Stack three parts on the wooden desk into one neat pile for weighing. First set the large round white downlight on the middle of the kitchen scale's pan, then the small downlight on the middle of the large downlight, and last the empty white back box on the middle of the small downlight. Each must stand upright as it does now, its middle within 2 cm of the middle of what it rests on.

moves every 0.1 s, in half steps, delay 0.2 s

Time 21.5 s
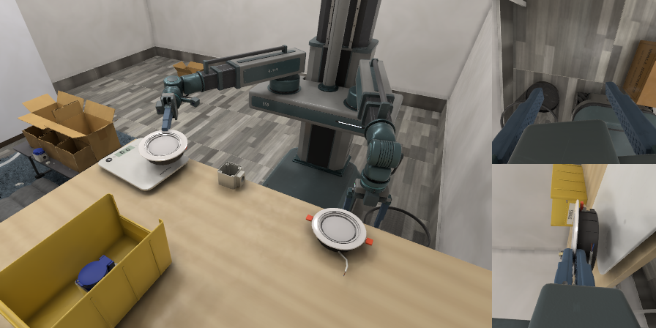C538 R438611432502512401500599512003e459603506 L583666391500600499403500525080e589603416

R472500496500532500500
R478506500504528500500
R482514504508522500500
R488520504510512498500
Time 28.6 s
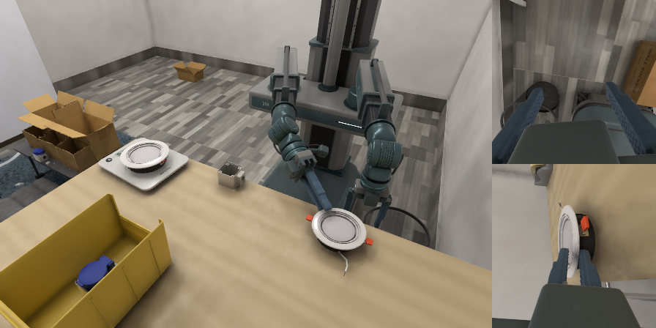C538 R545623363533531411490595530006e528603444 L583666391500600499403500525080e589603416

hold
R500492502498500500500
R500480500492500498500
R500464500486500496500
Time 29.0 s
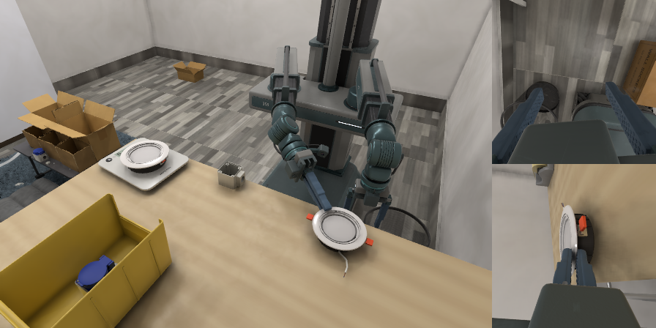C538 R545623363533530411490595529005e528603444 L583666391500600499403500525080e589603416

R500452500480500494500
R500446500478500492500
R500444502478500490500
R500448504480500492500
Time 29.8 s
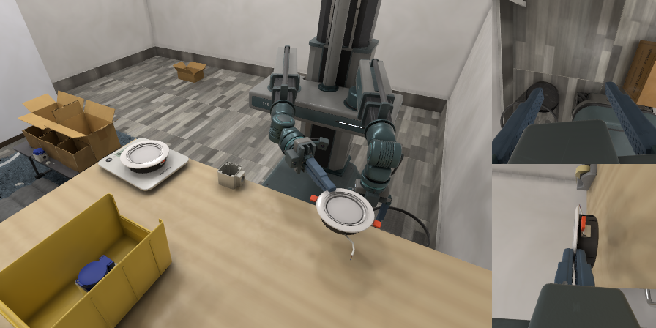C538 R545606363535504406499600504003e527603447 L583666391500600499403500525080e589603416

hold
hold
R484496526498502500500
R463496549498506500500
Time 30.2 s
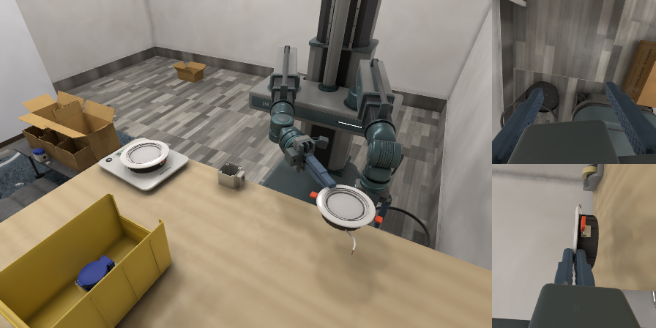C538 R544606363535503406499600503003e527603447 L583666391500600499403500525080e589603416

R443494565498508500500
R427496567498510500500
R413496563500512500500
R405496555500514500500
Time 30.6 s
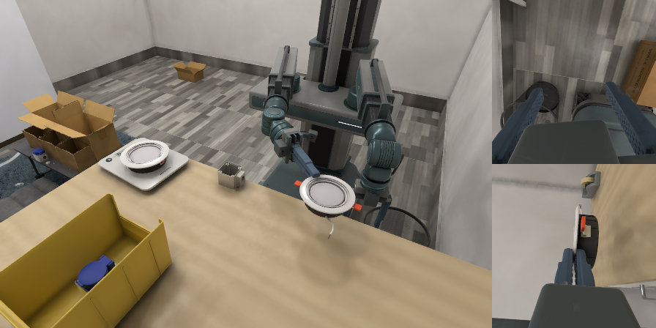C538 R533605375529503404499600502003e521603459 L583666391500600499403500525080e589603416

R401496546500516500500
R397496542498516500500
R395496538498516500500
R395496536500516500500
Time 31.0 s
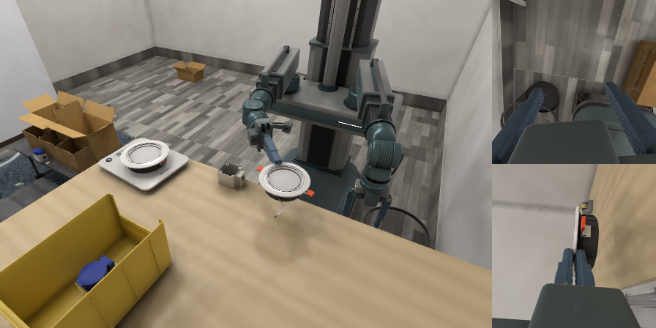C538 R512605386519503402499600502003e510603471 L583666391500600499403500525080e589603416

R395496534500516500500
R395496536500516500500
R397496538500516500500
R399496542500516500500
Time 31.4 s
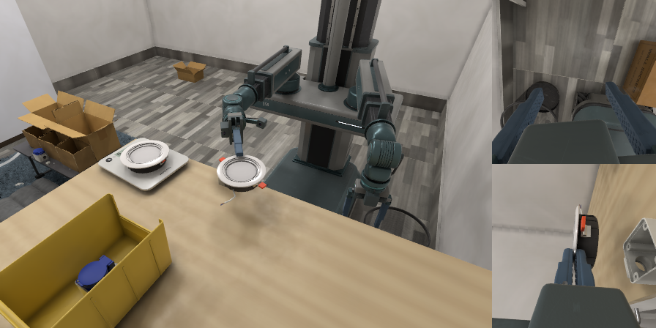C538 R489605394508503400500600503003e498603478 L583666391500600499403500525080e589603416

R401496546498516500500
R401496548498516500500
R403496553500516500500
R405496557500516500500
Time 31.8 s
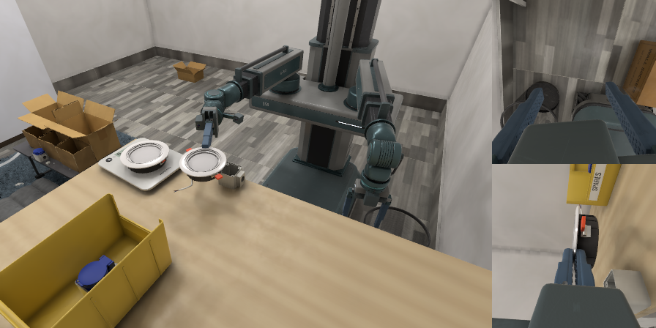C538 R468605404496502400500600502003e486603485 L583666391500600499403500525080e589603416

R409496561500516500500
R411496563500516500500
R413498565500516500500
R419502563502514500500
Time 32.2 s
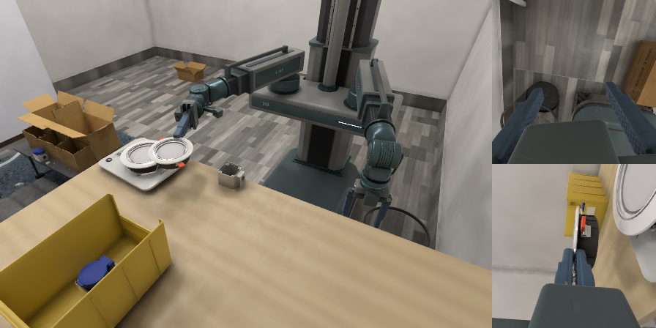C538 R445605418484503401501600503003e476603495 L583666391500600499403500525080e589603416

R437510553506512498500
R455516539508510498500
R478518522510506498500
R492518508510502498500
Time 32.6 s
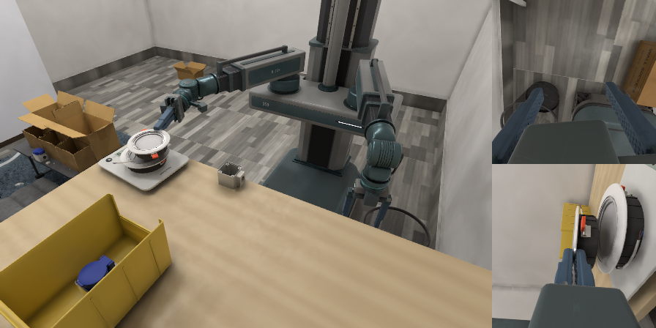C538 R434608428476507403502600506003e469603503 L583666391500600499403500525080e589603416

R500512502
R500508502
hold
hold
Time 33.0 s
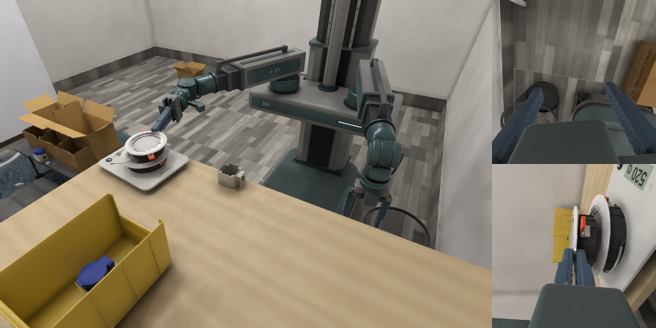C538 R433610429476510404503599510003e469603503 L583666391500600499403500525080e589603416

R500504500504500500518
hold
hold
hold
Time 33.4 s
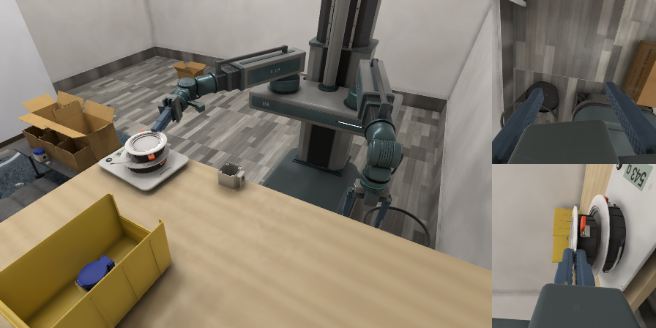C538 R433610429476510403502599510003e469603503 L583666391500600499403500525080e589603416

hold
hold
hold
R502498502
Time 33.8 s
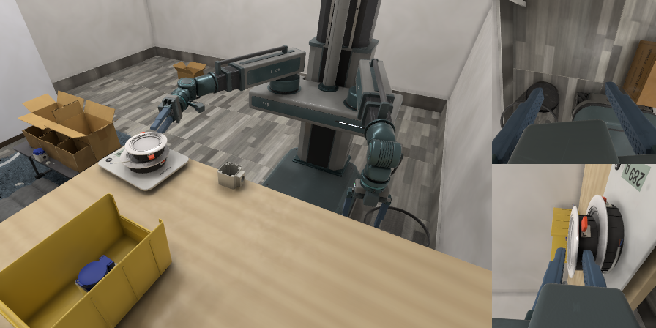C538 R433611429476511404503599511021e469603503 L583666391500600499403500525080e589603416

R504496512500500500500
R510492532498500500500
R511486544494500502500
R511480546492500502500
